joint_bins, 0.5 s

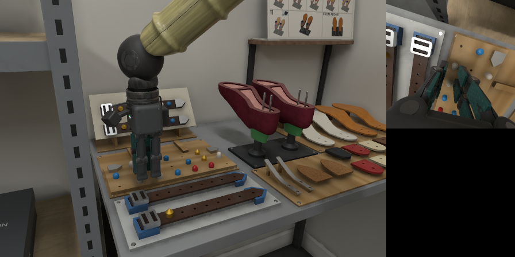R joints 124 1 35 84 -37 -52 138, 810 63 38, -1 0 -100, 100 -4 -1, 23. Torso joints 525. Camera 291 218 325, 83 -43 -35, -45 -89 2

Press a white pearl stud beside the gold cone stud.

124 126 126 125 128 131 127 53 128
